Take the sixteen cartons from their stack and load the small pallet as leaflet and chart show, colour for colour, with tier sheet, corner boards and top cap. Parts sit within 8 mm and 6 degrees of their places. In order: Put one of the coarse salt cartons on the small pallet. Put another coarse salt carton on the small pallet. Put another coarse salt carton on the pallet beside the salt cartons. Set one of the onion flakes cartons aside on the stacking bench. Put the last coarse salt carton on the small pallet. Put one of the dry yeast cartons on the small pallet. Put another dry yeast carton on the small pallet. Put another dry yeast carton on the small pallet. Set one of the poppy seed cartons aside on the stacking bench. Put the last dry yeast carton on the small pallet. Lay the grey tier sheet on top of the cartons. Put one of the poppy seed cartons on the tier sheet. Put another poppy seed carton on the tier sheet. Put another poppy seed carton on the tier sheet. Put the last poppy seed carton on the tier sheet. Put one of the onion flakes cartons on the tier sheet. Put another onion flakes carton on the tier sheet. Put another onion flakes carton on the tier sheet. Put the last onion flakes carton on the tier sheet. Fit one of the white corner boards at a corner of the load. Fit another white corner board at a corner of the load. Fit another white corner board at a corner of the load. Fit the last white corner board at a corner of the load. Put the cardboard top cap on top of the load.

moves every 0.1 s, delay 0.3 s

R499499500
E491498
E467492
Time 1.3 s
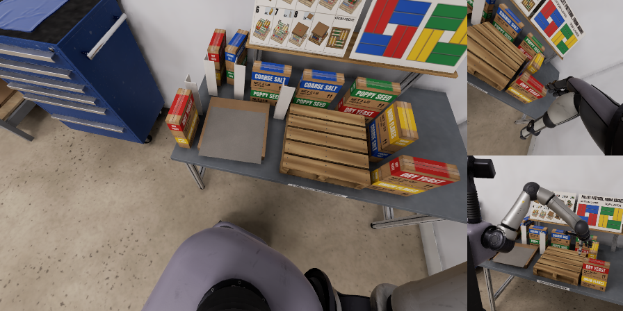C563 R639598270500600500545500589081t513490603i518589604m503590605r489590602e569516259 E527564

E433485
E401477
E378472
E370470
E378472
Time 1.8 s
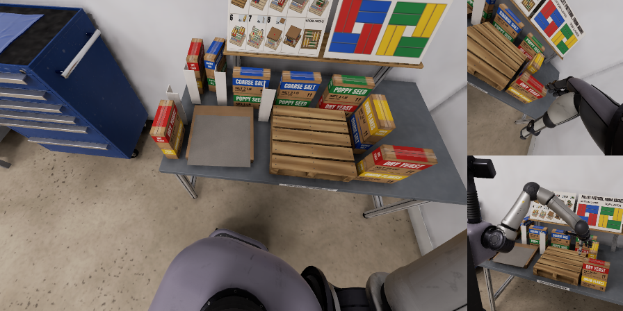C560 R629598299500600500523500597081t513490603i518589604m503590605r489590602e563516273 E514561

E401478
E436486
hold
hold
hold
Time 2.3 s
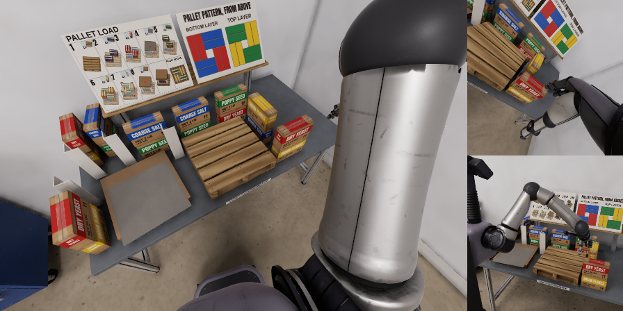C552 R572600358500600500465500594081t513490603i518589604m503590605r489590602e532518299 E480553

hold
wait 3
R498500500
R495502503500498499500
R489506507501496497500e498502502
R481511512501493495500e497503503
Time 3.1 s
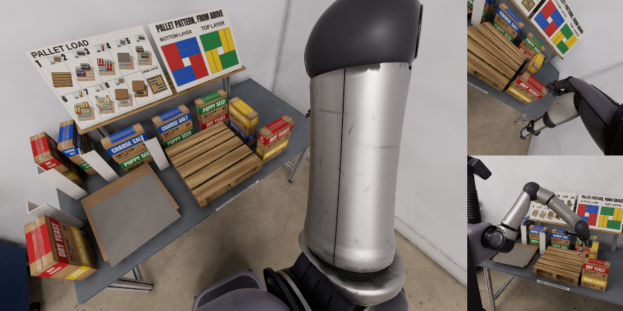C552 R566600361500600500461500592081t513490603i518589604m503590605r489590602e529518300 E477553

R472516517502490494500e496505505
R463521522502487493500e495507507
R454525526503484491500e494509508
R444528528505482490500e492510509
R433530528506480490500e491511510
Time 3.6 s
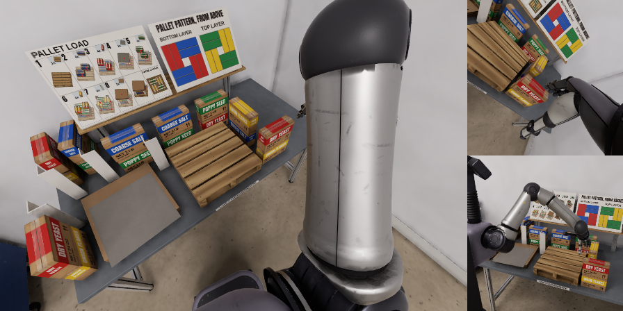C552 R559605367506600502452501588081t513490603i518589604m503590605r489590602e528520302 E477553

R422531526507478490500e489512510
R411531523507477490500e489513510
R402530518508476491500e488514510
R393526512509477492500e488515510
R387521504510477493500e487515509
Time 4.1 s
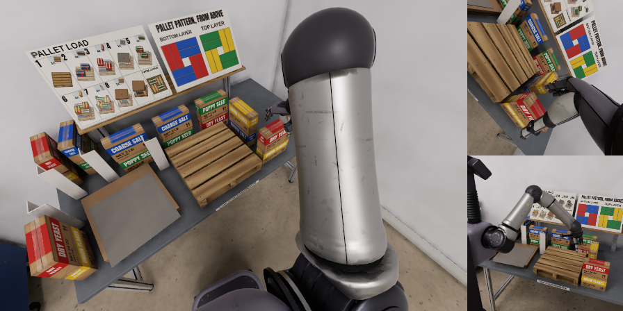C552 R533618378518598512430504571081t513490603i518589604m503590605r489590602e524524306 E477553

R384515495510478495500e487515508
R382508486510479496500e488515508
R384500477509481497500e488514508
R388492470508482498500e489514506
R394484465506484499500e489514506
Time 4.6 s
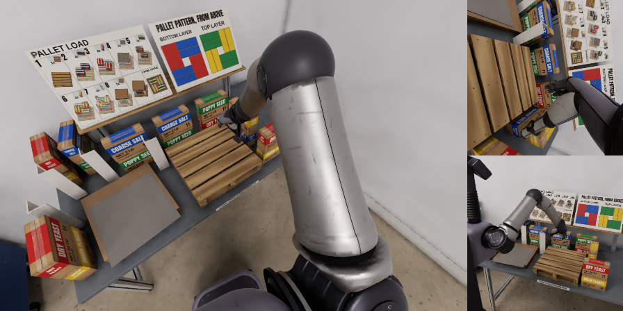C552 R489626380521593531412505546081t513490603i518589604m503590605r489590602e518531309 E477553

R402479460505485499500e488514505
R411475456504486499500e488514504
R421476453503485498500e486515503
R430478451502485497500e485516503
R439482450501484495500e484518503
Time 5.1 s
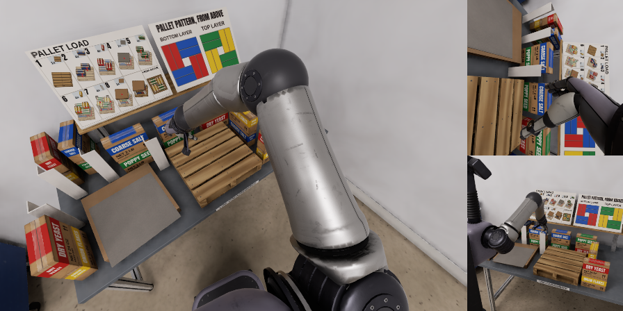C552 R447621367516589543404505526081t513490603i518589604m503590605r489590602e513536311 E477553

R448487451500483494500e484519503
R457491454500483493500e484520502
R465495459500484494500e484520502
R472496465500486495500e487517501
R479497472500488496500e490514501
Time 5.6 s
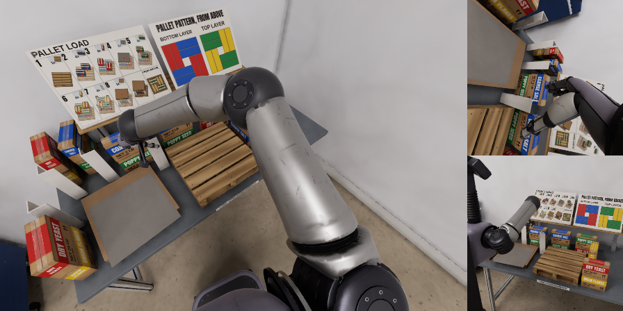C552 R423615348512587547401511504081t513490603i518589604m503590605r489590602e507543312 E477553

R486498479499491497500e492510500
R492499487e495507500
R496499493
hold
hold
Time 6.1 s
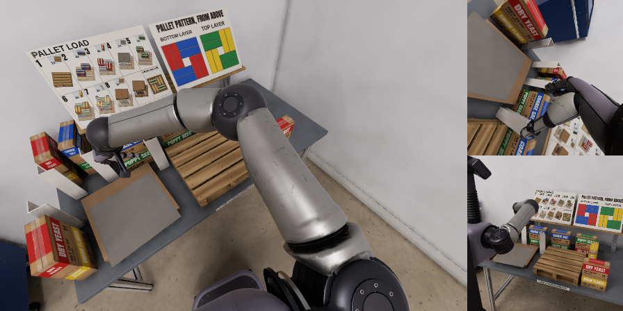C552 R414614338510587548402517489081t513490603i518589604m503590605r489590602e503549313 E477553

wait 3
R500499499
R500499498
hold
hold
R500499499
hold
hold
B501500500
B506501502
B515503504
B524505507
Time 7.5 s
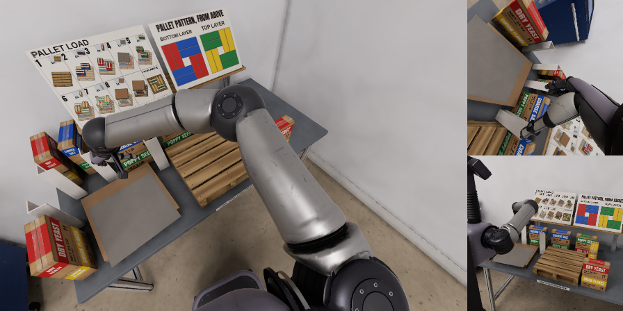C552 R414614337510587548402517488081t513490603i518589604m503590605r489590602e502549313 E477553

B533506510
B541508512
B547510513
B553511515
B559512517
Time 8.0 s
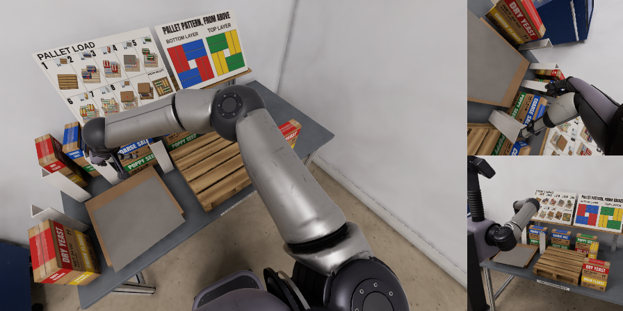C552 R414613337509587548402517488081t513490603i518589604m503590605r489590602e500549315 E477553

B563513519
B566513519
B568513520
B569514520
B568514520
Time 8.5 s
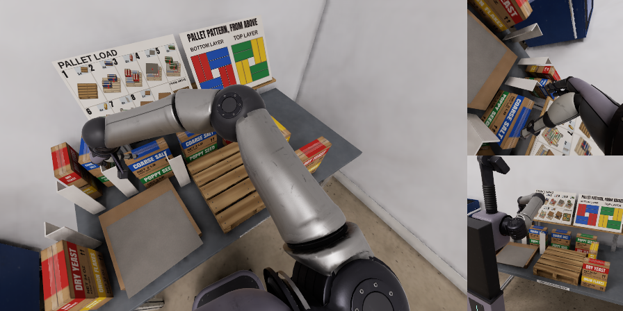C552 R414614337509587548402517488081t513490603i518589604m503590605r489590602e500549316 E477553

B567514519
B564513519
B561512518
B556511516
B550510514
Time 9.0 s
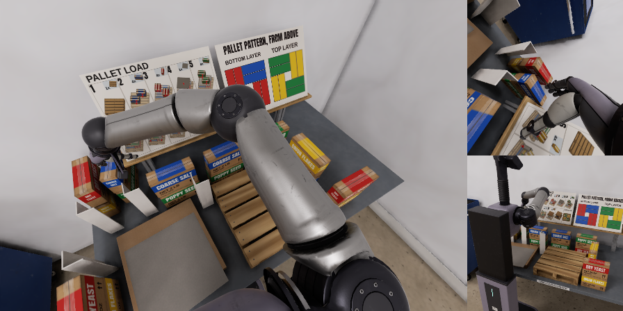C552 R414614337510587548402517488081t513490603i518589604m503590605r489590602e500549315 E477553

B543509512
B535507511
B527506508
B519504506
B510502503
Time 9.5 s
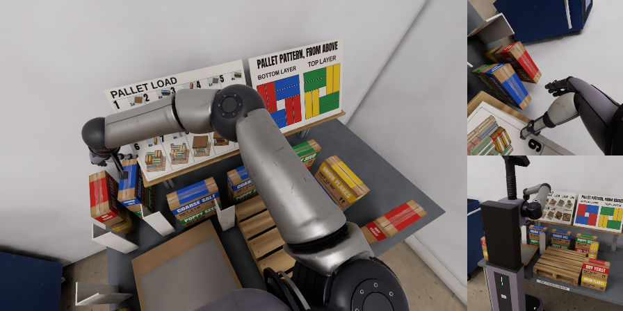C552 R414614336510587548402517488081t513490603i518589604m503590605r489590602e502548313 E477553

hold
R502498498
hold
hold
hold
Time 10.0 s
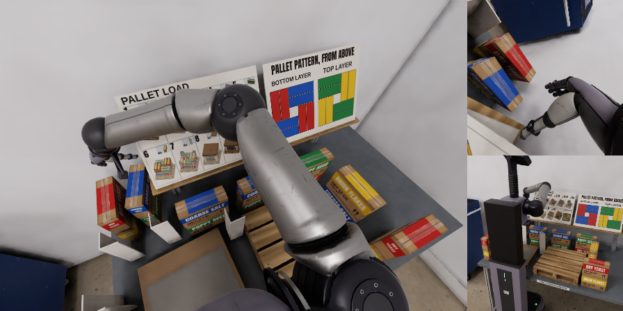C552 R414614337510587548402517488081t513490603i518589604m503590605r489590602e503548312 E477553

hold
hold
hold
R500501499
R500507499e500508500
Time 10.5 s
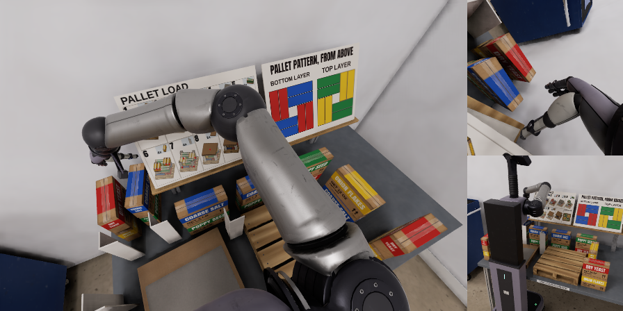C552 R414614337510587548402517488081t513490603i518589604m503590605r489590602e503549312 E477553

R500516499e500517500
R500525499e500525500
R500532499e499529500
R500533499e499530500
R500532499e499530500
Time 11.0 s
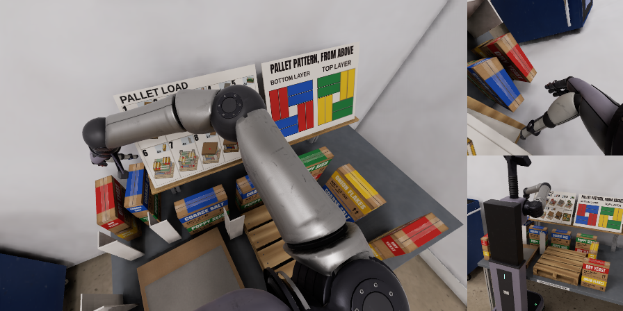C552 R414614337510587548402517488081t513490603i518589604m503590605r489590602e502550313 E477553

R500529499e500529500
R500528499e500529500
R500527499e500529500
R500524499e501528500
R500517500e501522500
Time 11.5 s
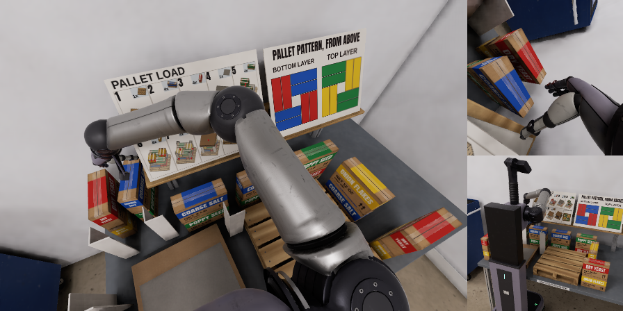C552 R414615337510587548402517488081t513490603i518589604m503590605r489590602e502550313 E477553

Re501513500
hold
hold
hold
R497512495
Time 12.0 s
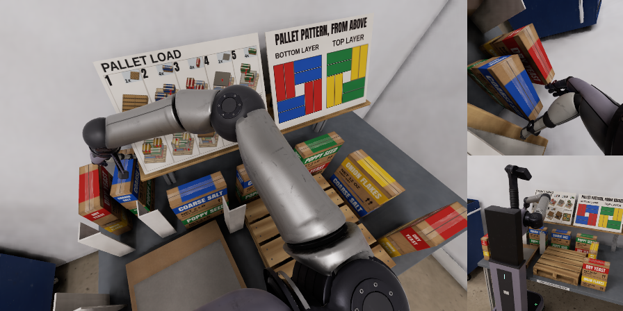C552 R414614337509587548402517488081t513490603i518589604m503590605r489590602e502549313 E477553

R494523493
R492533493500499499500
R493536496
R496539501
R499539507t511511506e495524503
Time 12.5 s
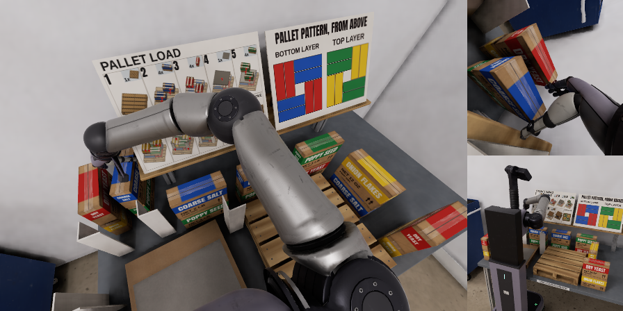C552 R412618336510587548402517488081t508485601i518589604m503590605r489590602e500551312 E477553

R501533510499500502500t518517510
Rt522523514
Rt526527516
Rt532531517
Rt536536517
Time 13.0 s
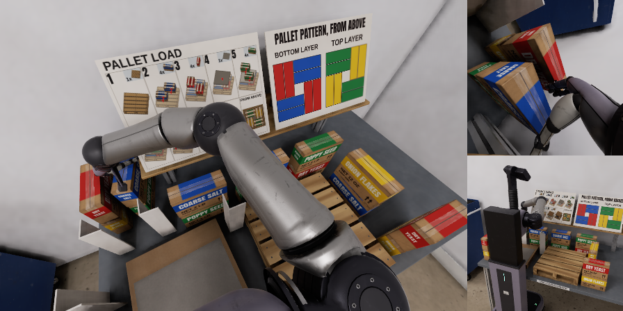C551 R410625336514585551403523489081t492473589i518589604m503590605r489590602e494555312 E477553

Rt539539515
R503527515493498510500t526530515i500492501m500492500r500492500
R503538522491497514500t521528514i500488501m500488500r500488500
R498503505499500500500t519520513i500498500m500501500r500501500
Rt526522515i500507499
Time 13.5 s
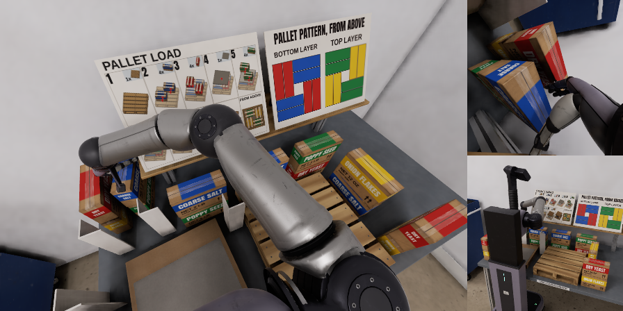C551 R410624336516584552404525490081t493475591i518587605m503588605r490588602e493556312 E477553

Rt531525515i500509499
Rt528529513
Rt529533512
R499507500t521526511i500496501m500496500r500496500
R497505500497499505500t514518509m500495500
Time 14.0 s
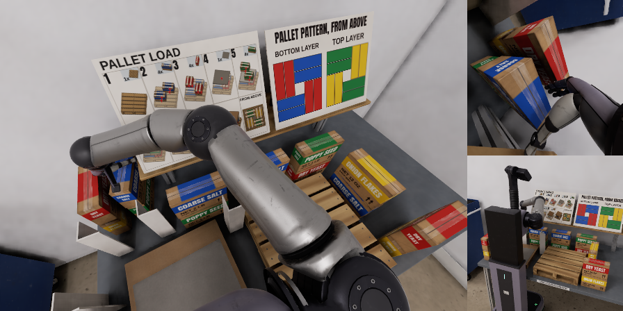C552 R410623335521582554405530491081t501477596i518589604m503588605r489589602e492554308 E477553

R496500499497499506500t512516508i500495501m500495500r500496500
R497494498496499508500t512516508r500497500
R499490497495498511500t511516508r500498500e518495512
R501490497494498512500
R503490498494498512500i500499500m500499500
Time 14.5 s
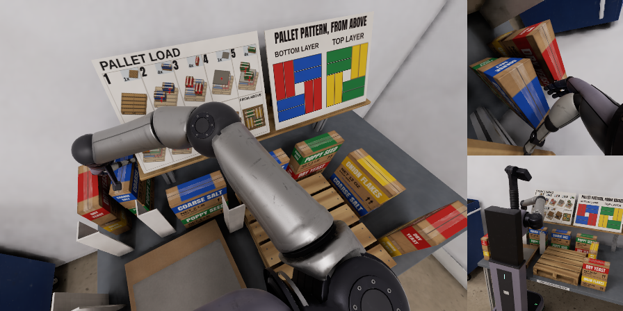C552 R410621335517584552404526489081t503479597i518583606m503583605r490584602e494553309 E477553

R503491498t501514503i500492501m500496500
R502494498t501505501i500499500m500499500
Rt500501500i500502499m500501500
Rt500496499
hold
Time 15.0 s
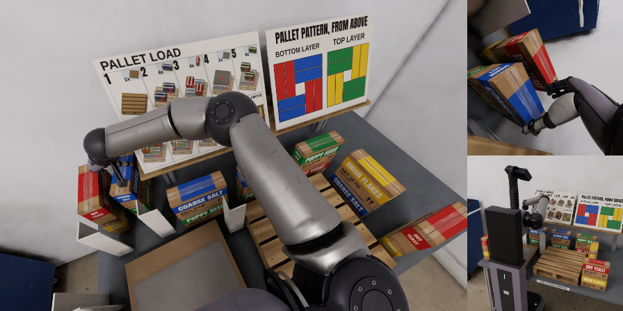C552 R410618333505588547402513486067t512500606i518578606m503581605r490583602e500551312 E477553

Ri500501500
R501506501501500499500
R501517504502501496500
R501527507502501495500
R500532507502501497500
R500527506
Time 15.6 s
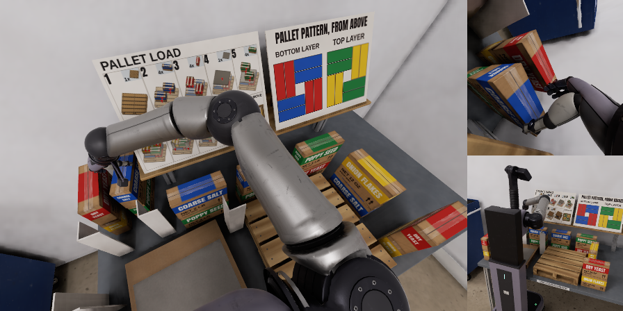C552 R411619334505588547402513486074t512496605i518583605m503582605r490583602e500552312 E477553

R500517503
hold
hold
hold
hold
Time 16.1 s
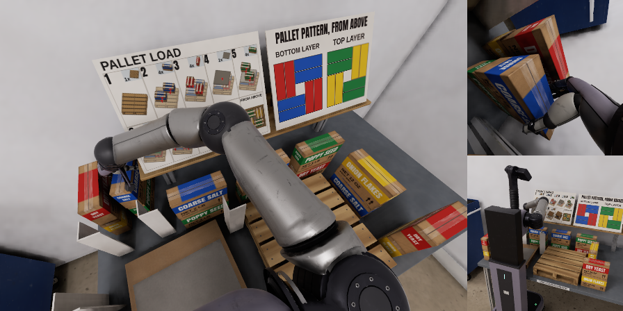C552 R411629336509587548402517487074t512496605i518583605m503582605r490583602e497557312 E477553

R500500500500500499500t500508500i500491500m500492500r500492500
R500501501t500511500i500488500m500488500r500489500
Rt500511500i500489500m500488500r500489500
Rt500509500i500501500m500497500r500494500
Rt500507500i500495500r500499500
R501499500500501500500t501523498i500486499m500494499r500497500
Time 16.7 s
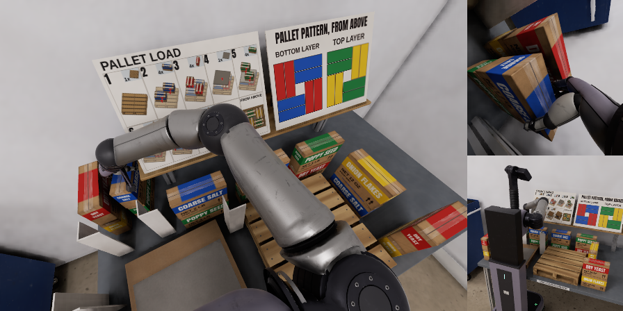C552 R411630337509587548402518487057t512504605i518574605m503574605r490574602e497557312 E477553

Rt503537492i499477497m500488498r500495500
R501497500i499477497r500494500
R501486500t503538490i499474496m500485498
R500469500e506488501
R499445499m500485497r500494499e510477499
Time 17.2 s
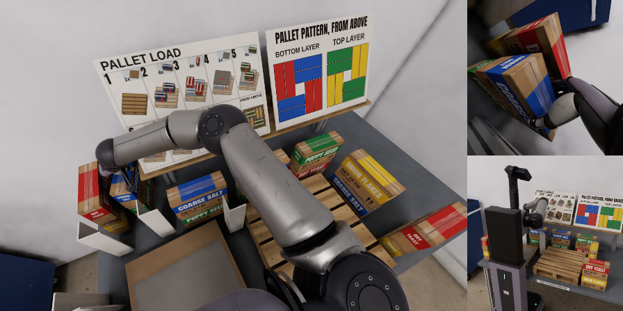C552 R411630337509587548402518487053t513508605i518573605m503574605r489573602e497557312 E477553

R500426496t499537490e513470498
R503415488501497500500e516464496
R507417478500493500500t498537489m501485497r501494500
R513430460500486500500
R519447443500480500500
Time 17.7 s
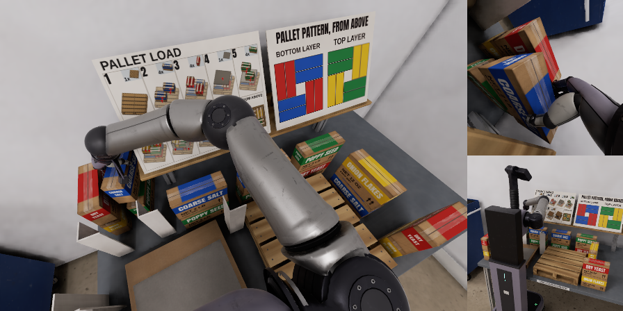C552 R411614337510587548402518488052t516509605i517573605m503573605r489572602e501549311 E477553

R526467429500474500500e536476503
R531482421500470500500t497537490
R538492420500466500500
R545496423500463500500t497535490i500475496m501486497
R554497433499461500500t497534491r500494499e546509516
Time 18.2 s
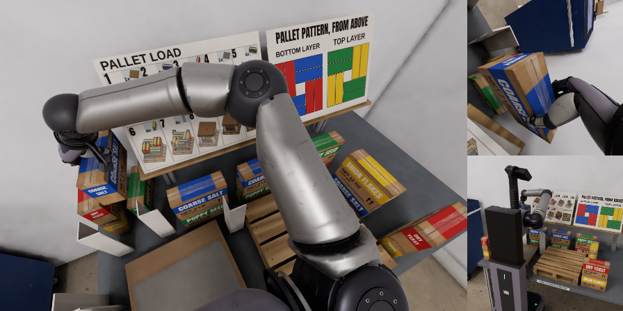C552 R417592319498587549408518465052t515509605i517573605m503573605r490572602e513536311 E477553

R562498446499459500500t497533492i500476497r500495499
R570498465499459500500i499477497
R576498483499459500500t497533492m500487497
R581498503499460500500t498534491r500494500e576547512
R584498519499462500500t498535491i500476496m500486497e579549503
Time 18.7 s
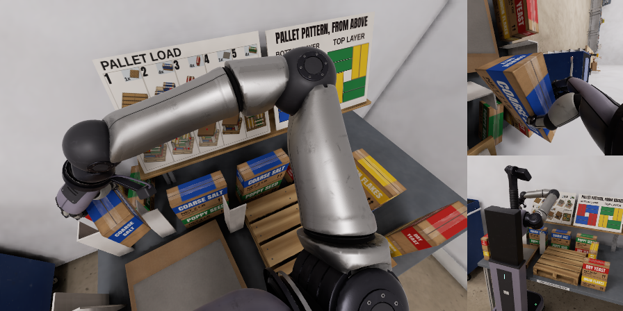C552 R436591292474587542438518424052t513508605i518573605m504573605r490573602e532539317 E477553

R583498534500465499500e576547494
R581498543500468499500t499536490i499475496m500485497e569538485
R578499549499471499500e560528479
R576499552499473499500e548521478
R572499552499474500500
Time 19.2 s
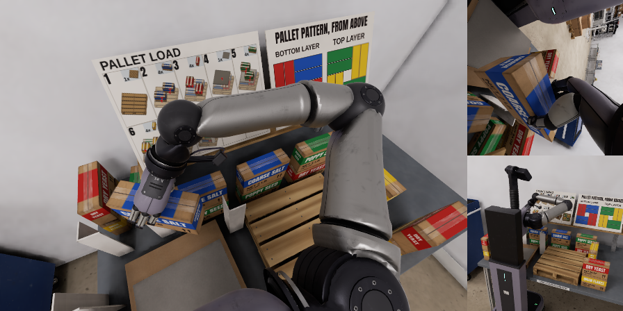C552 R467590296456587524484518403052t512508604i519573605m504573605r490573602e562557318 E477553

R568498549499476500500
R556498541499480499500t499535491
R543498530499485499500
R526498518500491499500
hold
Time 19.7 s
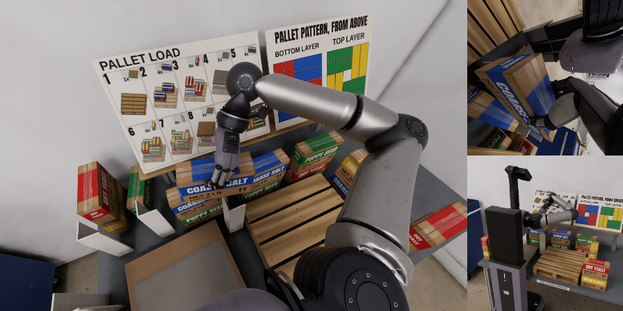C552 R495591317450587506519518404052t512508604i518573605m504573605r490573602e577564310 E477553

R505498502
hold
hold
hold
hold
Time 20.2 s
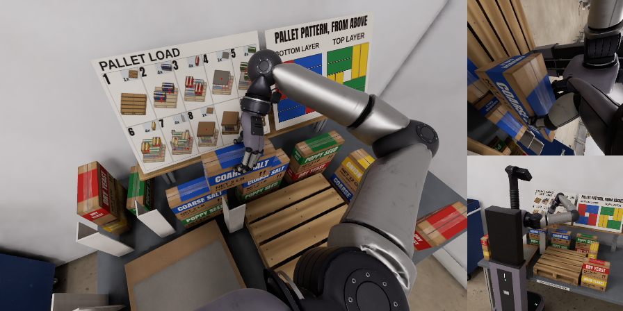C552 R504591323451587501530517406052t512508604i518573605m504573605r490573602e578564310 E477553

hold
R499497498
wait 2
B497499500
B490495500
Rt500535491i499476496m500486497 B480489500
B469484500
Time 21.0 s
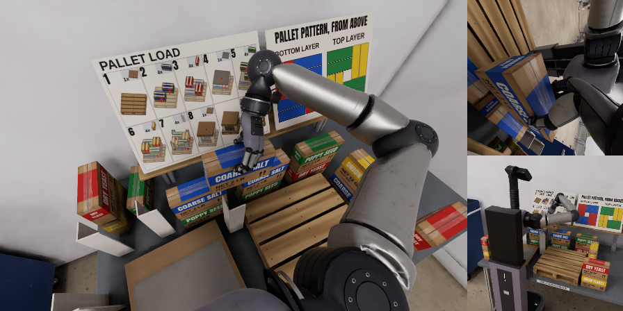C552 R504591323451587501529517406052t512508604i518573605m504573605r490573602e578564309 E477553

B459479500
B451475501
B446473501
B443471500
B442470500
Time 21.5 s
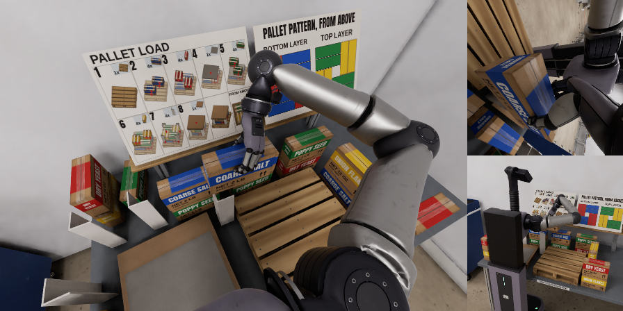C552 R504591322451587501529517406052t512508604i517573605m503573605r490573602e581564307 E477553

B443471500
B446473500
B451475500
B458478501
B466483501
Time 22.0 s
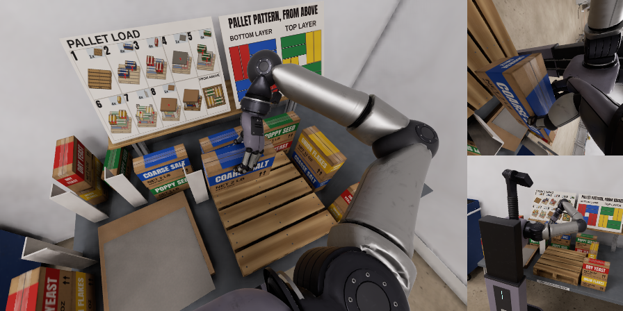C552 R504591323451587501529517406052t512508604i517573605m503573605r490573602e580564308 E477553

B476488500
B488494500
hold
hold
hold
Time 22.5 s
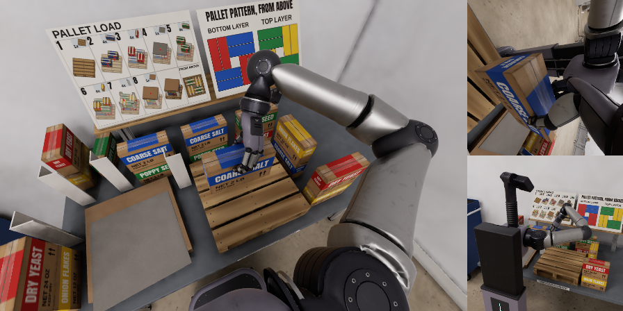C552 R504591323451587501529518406052t512508604i517573605m503573605r490573602e577564310 E477553

hold
hold
hold
hold
R500511499
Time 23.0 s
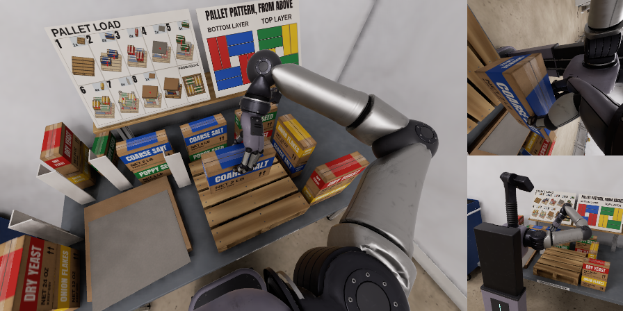C552 R504591323451587501529517406052t512508604i517573605m503573605r490573602e578564310 E477553

R500527499
R501547499
R501561500
R501569500500499500500
R501570500
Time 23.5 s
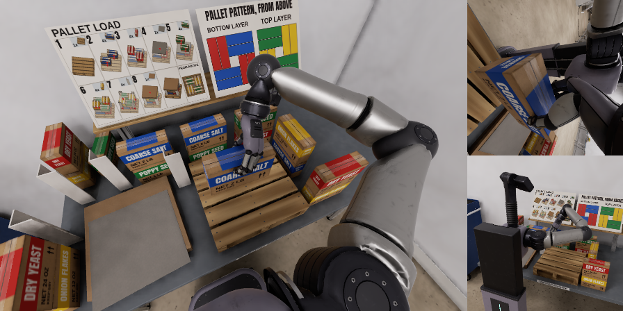C552 R504596323451587501529517406052t512508604i517573605m503573605r490573602e579566309 E477553

R501561499
R501547498
R501527498e501510499
R501512498
hold
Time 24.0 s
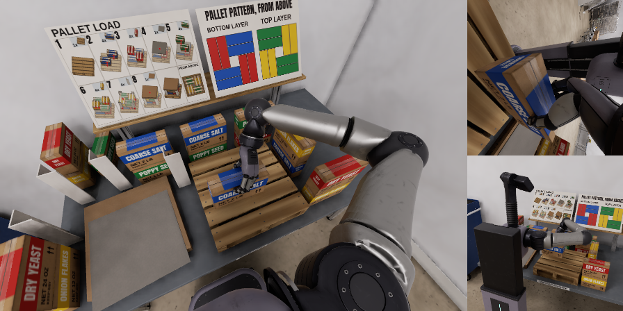C552 R504624324451587500530517406052t512508604i517573605m503573605r490573602e579573309 E477553

hold
R500496499
hold
hold
hold
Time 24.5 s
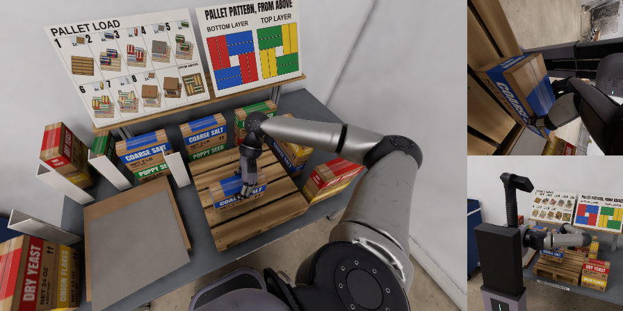C552 R504629324451587500530517406052t512508604i517573605m503573605r490573602e579574309 E477553

R500495499
Rt501535491i500476496
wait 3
R498504500500498499500
R497512501499497497500
R497518501
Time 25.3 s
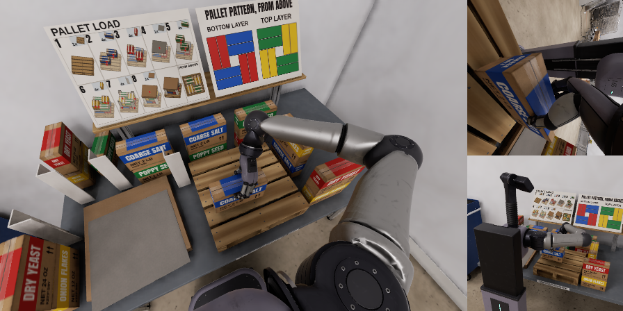C552 R504628324451587500530517406052t513508604i518573605m503573605r490573602e579574309 E477553

R498519500
R500516499
R500511499
R500506499500500500500
hold
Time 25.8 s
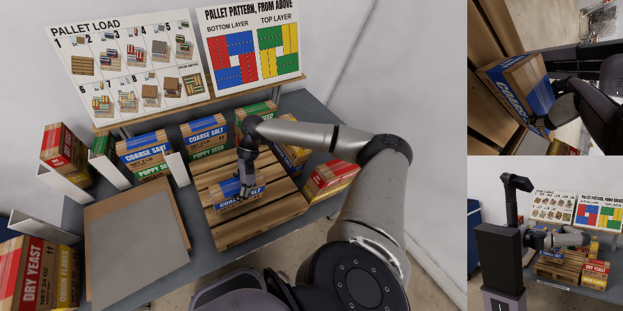C552 R504635324453588498533515407052t513508604i518573605m503573605r490573602e576576311 E477553

hold
hold
hold
hold
hold
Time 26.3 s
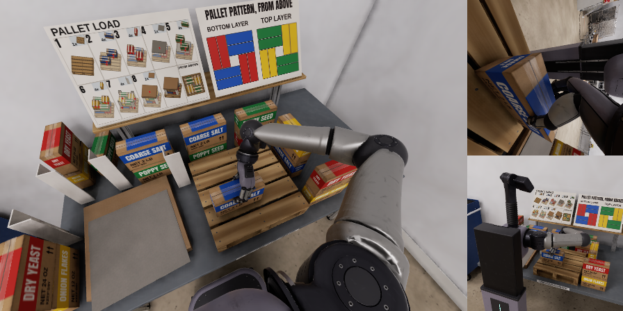C552 R504638324453588498533515407052t513508604i518573605m503573605r490573602e576576312 E477553

R500497498
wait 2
R500499499t499518498i499488499m500493499r500497500
R499498499t501500500i500500501m500499500r500499500
R499496500t500499500i500502500m500502500r500502500
R499494500t500498500i500502500m500503500r500503500
R499486500t499497500i500503500m500504500r500504500
R499478501499501500500t500490500i500507500m500507500r500507500
R497468504498506500500t500489500i500510500m500509500r500509500
R494463509496513499500t500493500i500506500m500505500r500505500
